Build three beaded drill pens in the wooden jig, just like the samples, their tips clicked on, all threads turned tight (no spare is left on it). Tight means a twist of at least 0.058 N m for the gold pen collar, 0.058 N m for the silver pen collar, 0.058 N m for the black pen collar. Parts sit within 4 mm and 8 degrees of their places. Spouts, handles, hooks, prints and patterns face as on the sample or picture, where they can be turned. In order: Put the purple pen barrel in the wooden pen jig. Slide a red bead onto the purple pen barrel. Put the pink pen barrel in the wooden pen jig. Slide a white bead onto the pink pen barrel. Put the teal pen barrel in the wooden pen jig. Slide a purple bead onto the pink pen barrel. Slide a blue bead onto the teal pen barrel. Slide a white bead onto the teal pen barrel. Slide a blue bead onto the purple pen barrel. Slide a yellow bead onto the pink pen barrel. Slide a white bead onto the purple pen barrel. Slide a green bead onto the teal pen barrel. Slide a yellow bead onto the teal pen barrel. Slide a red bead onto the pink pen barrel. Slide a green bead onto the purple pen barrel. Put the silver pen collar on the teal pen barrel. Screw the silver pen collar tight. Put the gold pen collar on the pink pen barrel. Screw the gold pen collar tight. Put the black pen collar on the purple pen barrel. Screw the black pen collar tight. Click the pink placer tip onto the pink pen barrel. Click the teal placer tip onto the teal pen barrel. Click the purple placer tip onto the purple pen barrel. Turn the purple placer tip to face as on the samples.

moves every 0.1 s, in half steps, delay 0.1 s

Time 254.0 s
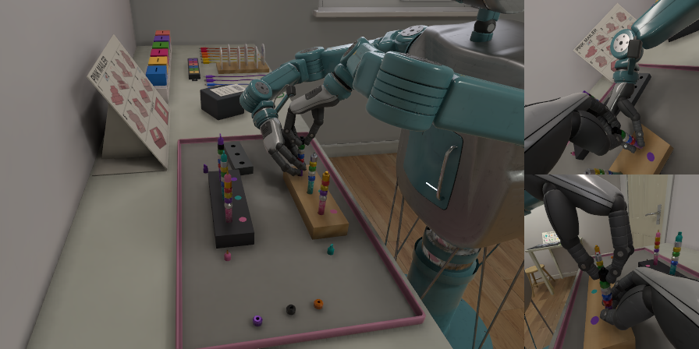C533 R530621449570567476467500405006t515537624i523556625m506559625e545585541 L530603448500600500599500484005t514462623i524440625m506444624e553545374

L500500500502606498500i498509497m500503499
L500500500502600498500t503487496
L498500500502594500500
L500500500500592500500
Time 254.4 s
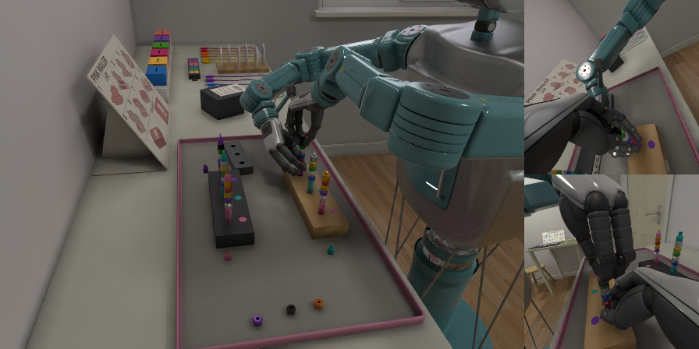C533 R530621449570567476468500405006t515537624i523556625m506559625e545585541 L530603448501600500561500421004t514462623i524440625m506445624e557550358

L500500502500594500500
L500500502500598500500e485564528
Rt499514495 L500500500502598500500
L502500500502568500500
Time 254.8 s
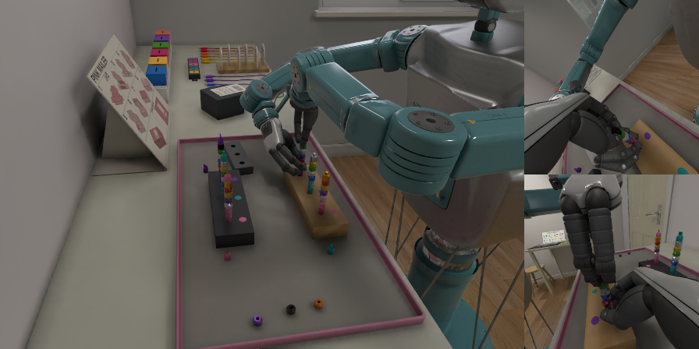C533 R530621449570567476468500405006t515537624i523556625m506559625e545585541 L530603448501600500490500401004t514462624i524440625m506445624e555563361

Li498510497
hold
hold
hold
L500500500500490500500t502493498i499506498m500501500
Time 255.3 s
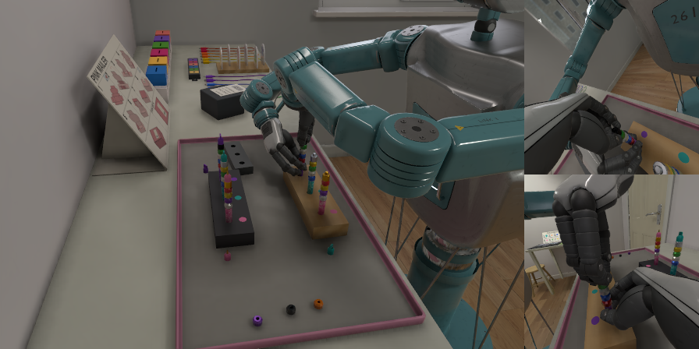C533 R530621449570567476468500405006t515537624i523556625m506559625e545585541 L530603448500600501477501403004t514462624i524440626m506445624e554564363

L500500498500474500500t500499500i500501500m500501500
L500500498498446500500t500501500i500499500m500499500
L500500500498420500500t500501500i500498500m500498500
L502500500500408500500t501501500i500497500m500497500
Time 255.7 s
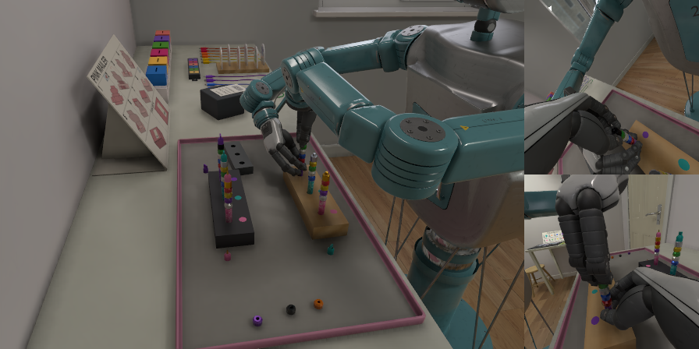C533 R530621449570567476467500405006t515537624i523556625m506559625e545585541 L530603448500600500497500400007t513464624i524439626m506444624e555562359

L502500500500408500500t501502500i500497500m500497500
L500500500500406500500t501507500i500495500m500493500
L500500502500400500500t501507500i500497500m500491501
L500500502502396500500m501493501
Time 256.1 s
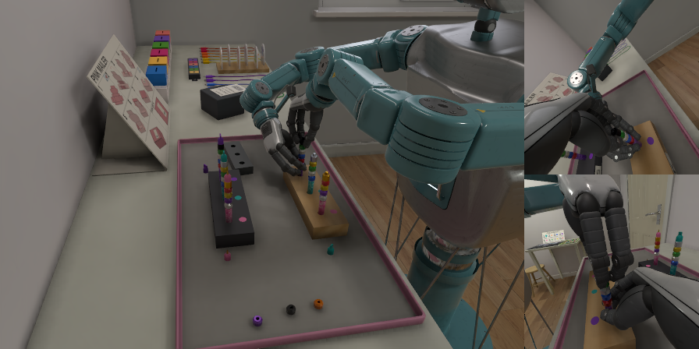C533 R530621449570567476467500405006t515537624i523556625m506559625e545585541 L530603448500600499559499419014t514467624i524436626m506440624e557553357

L500500502502392500500m501498501
L498500500500390500500
L498500500500388500500
L500498500500388500500
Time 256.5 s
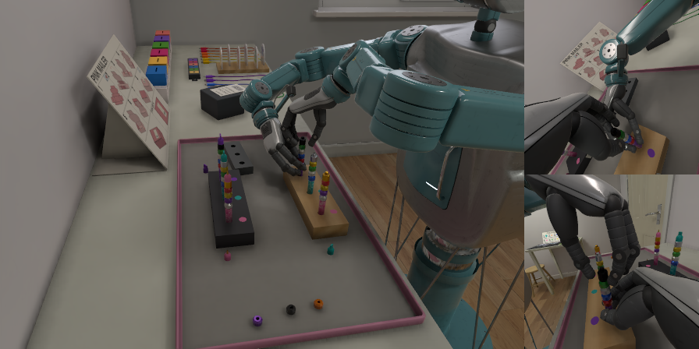C533 R530621449570567476467500405006t515537624i523556625m506559625e545585541 L530603448501600500598499482023t515472624i524434626m507434625e553549370

L502500500498388500500e497492601
L502500502498388500500t500496500i500505500m500504500e505484598
L500500502498390500500t500495500i500506500m500505500e512482595
L500500500498404500500i500506500m500505500e513488575
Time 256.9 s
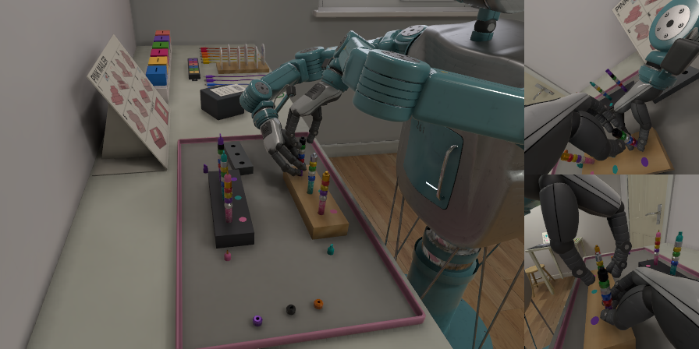C533 R530621449570567476468500405006t515537624i523556625m506559625e545585541 L530603448500600501581500558021t515471624i524435626m507435625e552548390

L500500500500442500500t500496500i500506500m500505500
L500500500500494500500t500496500m500504500
L500500500500552500500t500500499i500502499m500501499
L500500500500594500500t501495498i499504498m500502498
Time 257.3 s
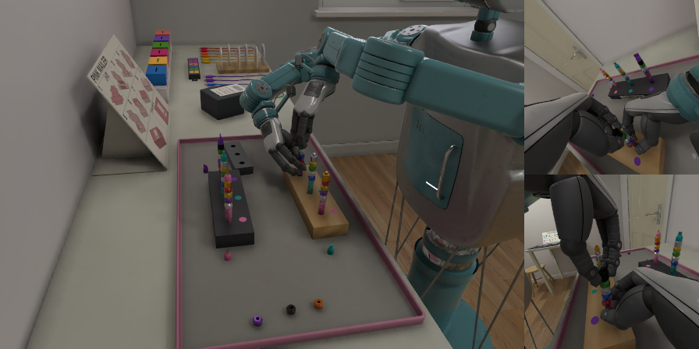C533 R530621449570567476468500405006t515537624i523556625m506559625e545585541 L530603448500600500554500584010t515466625i524441626m507442625e554545398

L500500498502612500500t502489497i498506498m499504498
L500500498502614500500t502485495i498508497m499505498
L500500500500614500500t502487496
L500500500500614500500t502487496i498511496m500504499e510506396
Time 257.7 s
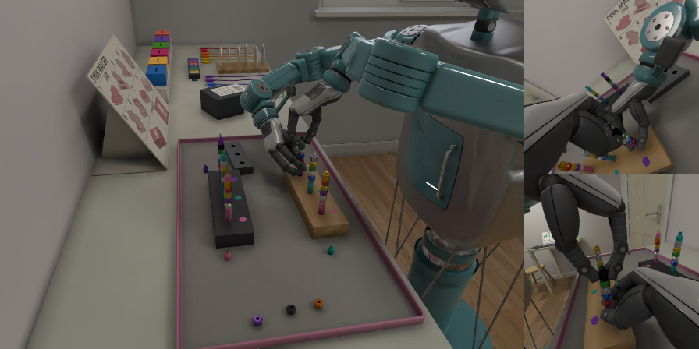C533 R530621449570567476467500405006t515537624i523556625m506559625e545585541 L530603448500600500595500531006t515464623i524441626m506445623e553544383

L502500500500614498500t502488496
L500500500500612498500
L500500500502604500500
L500500500502598500500e513524449
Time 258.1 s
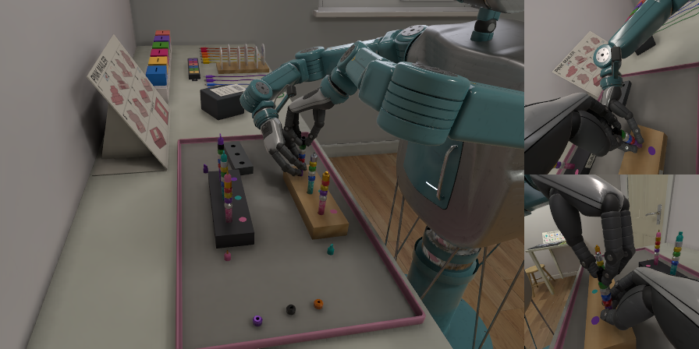C533 R530621449570567476467500405006t515537624i523556625m506559625e545585541 L530603448501600500582499443005t514464623i524442626m506446624e556549360

L500500500500594500500
L498500500500590500500
L498498502500590500500t502492498i499507498m500502499
L500500500500596500500t500498500i500502500m500501500e485570530
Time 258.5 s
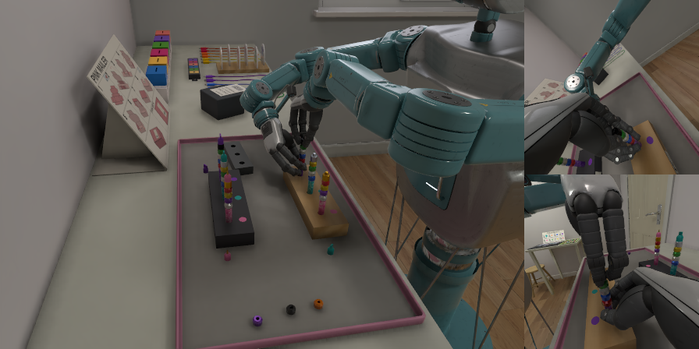C533 R530621449570567476467500405006t515537624i523556625m506560625e545585541 L530603448500600500538500407005t514464623i524442626m506446624e557553356

L502500500502590500500t500501500i500499500m500499500
L502500500502524500500i500498500m500498500
L500500500498450500500t500501500i500498500m500498500
L502500498498412500500t500502500i500497500m500497500
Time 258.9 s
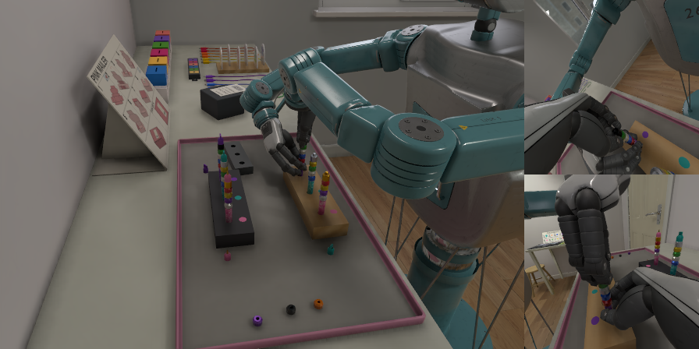C533 R530621449570567476468500405006t515537624i523556625m506560625e545585541 L530603448500600500496500400009t514466624i524440626m506445624e555561359

L502500500500406500500t501506500i500494500m500492501
L500500500500406502500t501506500m500490501
Rt501514495 L500500502500404502500t501504500i500497499m500490501
L500500502502402500500m500496500
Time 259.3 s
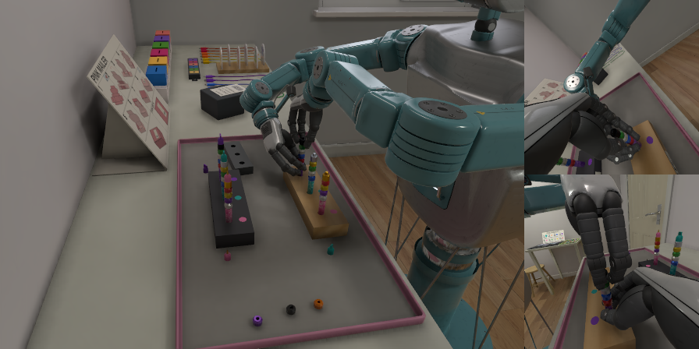C533 R530621449570567476467500405006t515537624i523556625m506560625e545585541 L530603448500600499559499419022t515471624i524434626m506435625e556552357

L500498502502396500500m500500501
L500498500500388500500m500502500
L500500500500386500500
L500500502500384500500e486490603
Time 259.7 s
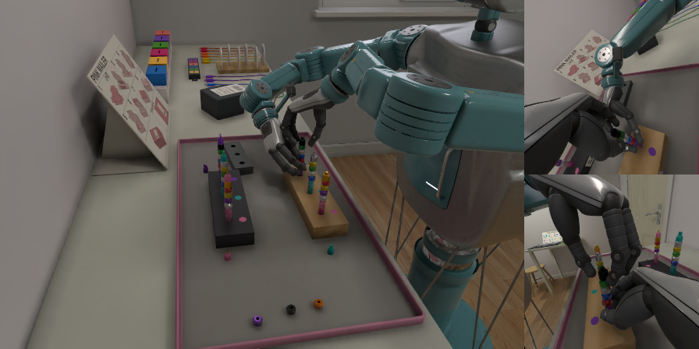C533 R530621449570567476467500405006t515537624i523556625m506560625e545585541 L530603448501600500596499472023t515472624i524434625m506434625e554549367

L500500500498384500500
L502500500498386500500t500499500i500501500m500502500e502486606
L502502500498386498500t500493500i500507500m500504500e508490595
L500500500498390500500t500496500i500509500m500504500e514488584
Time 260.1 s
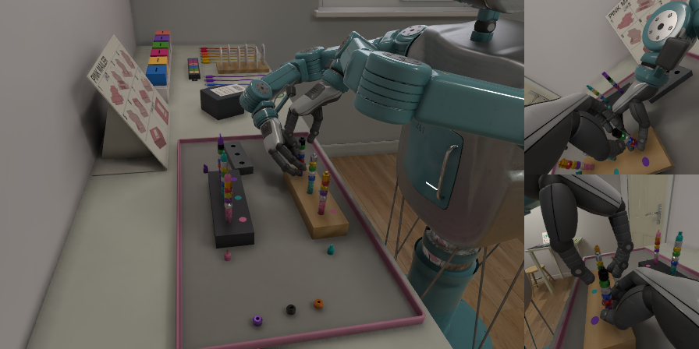C533 R530621449570567476468501405006t515537624i523556625m506560625e545585541 L530603448500600500586499551023t515472624i524434625m506435625e552547388

L502500500498426500500t500496500i499504500m500504500e512488557
L502498502500476500500t500497500i499504500m500504500
L500500500502536500500i499500500m500504500
L498502500502584500500m500501500
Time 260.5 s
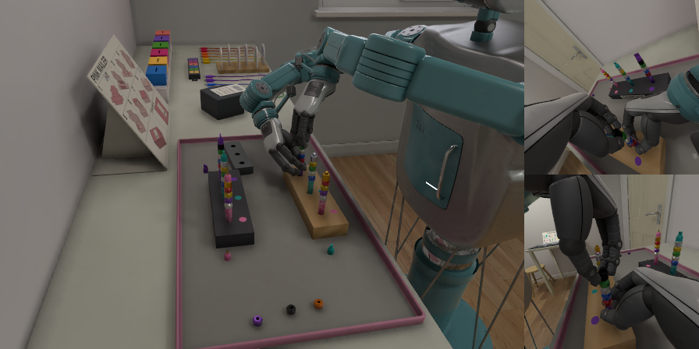C533 R530621449570567476468500405006t515537624i523556625m506560625e545585541 L530602448501600500548500587012t515467624i524441625m506440625e554545400

L500500498500608500500t501496499i500503499m500501499
L500500500500614500500t501490497i499506498m500503498e494502406
L500500500500614500500t501487495i499508497m500505497
L500500500502614500500
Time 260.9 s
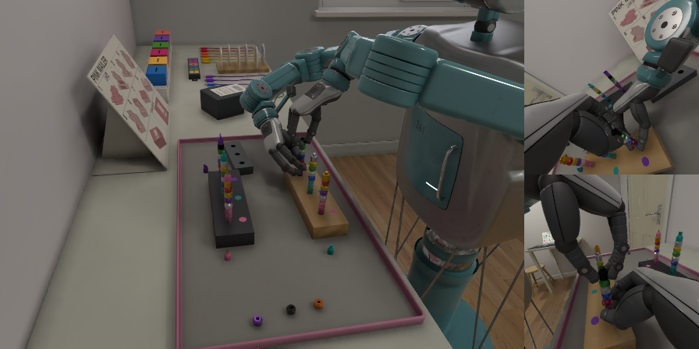C533 R530621449570567476467500405006t515537624i523556625m506560625e545585541 L530603448500600500596500527007t515464624i524441625m506443624e553544380

L500500500502614500500t501488496i499509497m500505498
L500498500500614500500
R500500500 L500498500500608500500e520518422
L500500500500600498500e518506442
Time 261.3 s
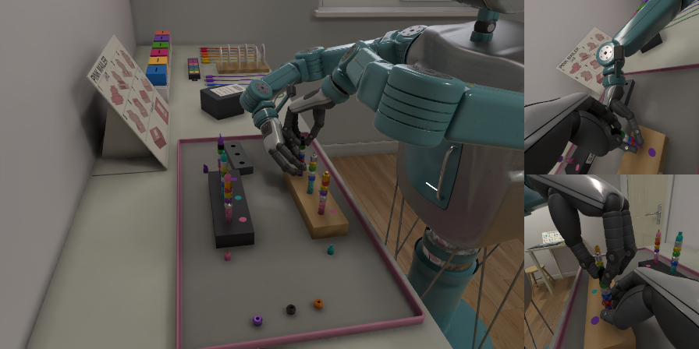C533 R530621449570567476467500405006t515537624i523556625m506560625e545585541 L530603448500600499585500448005t515463623i525443625m506443624e556549361

L500500500502594498500
L498500500502590500500
L498498500502588500500
L500498500500594500500e486568522
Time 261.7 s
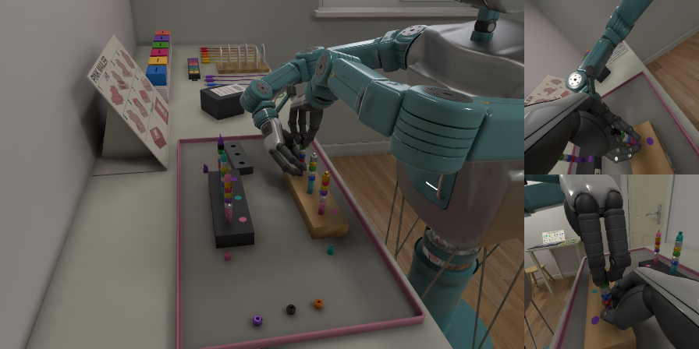C533 R530621449570567476467500405006t515537624i523556625m506560625e545585541 L530603448500600500542500409005t514463623i525443625m506443624e557552356

L502500502500600500500
L502500500502576500500
L502498500502536500500
Lt503488496i498507498
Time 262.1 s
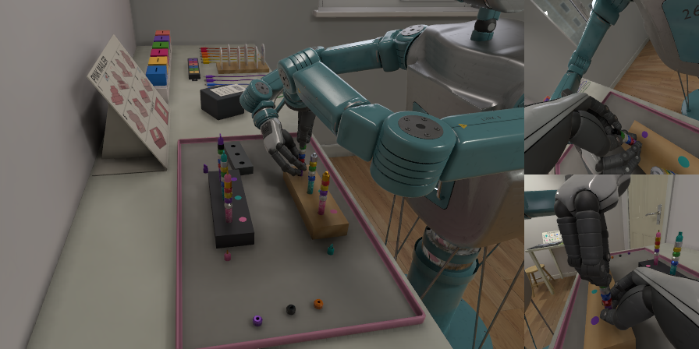C533 R530621449570567476468500405006t515537624i523556625m506560625e545585541 L530603448501600501481501402005t514464623i525443625m506443624e554563362

Lt502492498i498505499m500503500
L500500502m500503499
L500500502498496502500t501494498i499504498m500502499
L500500500498486500500t500498499i500501499m500500499
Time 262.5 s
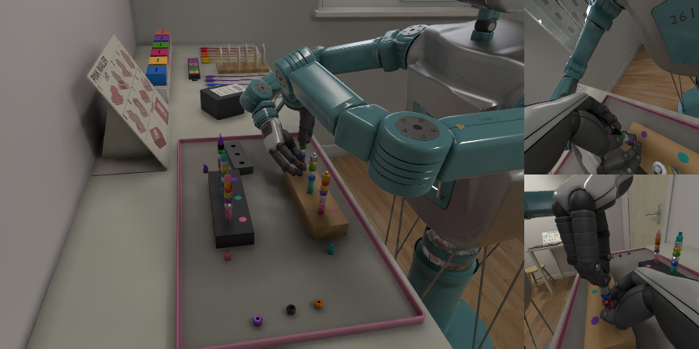C533 R530621449570567476468500405006t515537624i523556625m506560625e545585541 L530603448501600501477501403006t515464624i524443625m506443624e554563363

L500500498500470500500t500500499i501499500m500499500
L500500498500440500500t500501500i500498500m500498500
L500500500500416500500t501501500i500498500m500498500
L500498500500408500500t501502500i500497500m500497500
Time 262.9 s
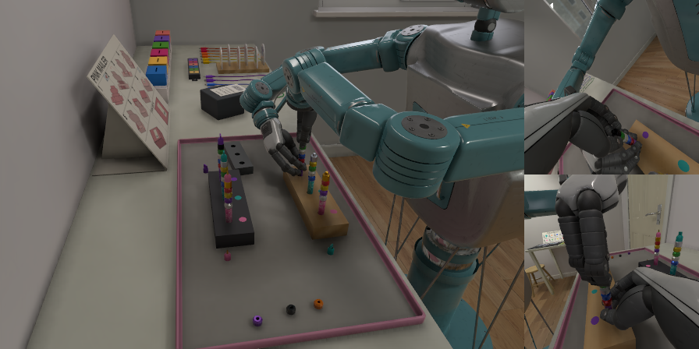C533 R530621449570567476467500405006t515537624i523556625m506560625e545585541 L530603448500600500508500400010t514466624i524441625m507441624e556559357

L502500500500408500500t501505500i500494500m500494500
L502500500500406500500t501506500m500494500
L500500502500402500500t500504501m500495501
L498498502502398500500m500498501
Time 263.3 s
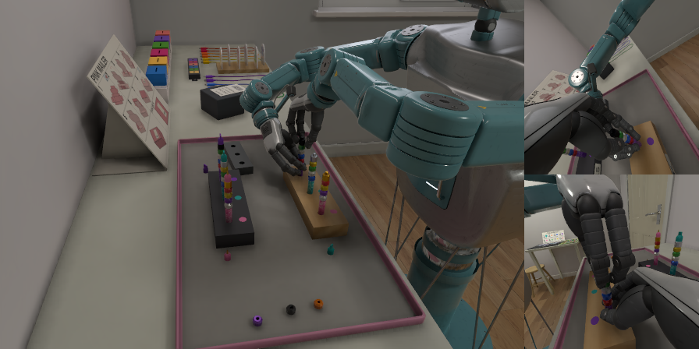C533 R530621449570567476467500405006t515537624i523556625m506560625e545585541 L530603448500600499561499421019t515470624i524436625m507436624e557552357

L498498502502394500500i500499500
L500500500500390500500
L500500502500388500500e484488601
L500500502500388500500
